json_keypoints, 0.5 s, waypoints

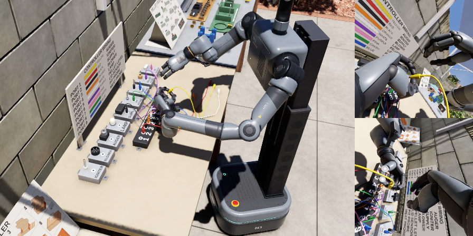R 552 -43 303, 41 -42 -81, 79 60 9, 25, tips 17 26 123, 25 68 124, 6 67 124, -13 40 67. L 546 -18 221, -60 -80 1, -78 58 -22, 0, tips 16 -34 107, 25 -55 109, 6 -45 64, -14 -43 56. Base. Camera 822 1434 1361, -16 -73 -66, -98 19 3
{"right": {"points": [502.0, 7.5, 399.8, 533.6, -56.5, 300.7, 569.6, -29.1, 304.9], "thumb": [17.1, 25.6, 123.4], "index": [25.4, 67.6, 124.5], "middle": [5.6, 67.5, 124.4], "ring": [-13.1, 40.4, 66.8]}, "left": {"points": [617.3, 78.8, 220.2, 538.0, -11.8, 219.1, 553.7, -23.4, 223.6], "thumb": [16.3, -33.6, 107.3], "index": [24.7, -55.2, 108.9], "middle": [5.6, -45.2, 63.8], "ring": [-13.6, -42.8, 56.4]}, "base": [0.0, 0.0, 0.000]}

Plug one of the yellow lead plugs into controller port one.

{"right": {"points": [476.3, 36.0, 406.3, 522.1, -26.6, 312.1, 549.2, 9.3, 312.1], "thumb": [17.1, 25.7, 123.3], "index": [25.6, 67.8, 124.4], "middle": [5.6, 68.1, 124.6], "ring": [-13.4, 40.4, 66.9]}, "left": {"points": [617.7, 70.2, 219.6, 537.8, -19.9, 222.2, 553.6, -31.5, 227.0], "thumb": [19.9, -44.7, 102.2], "index": [23.7, -45.5, 103.5], "middle": [5.6, -45.2, 64.2], "ring": [-13.5, -42.8, 56.9]}}
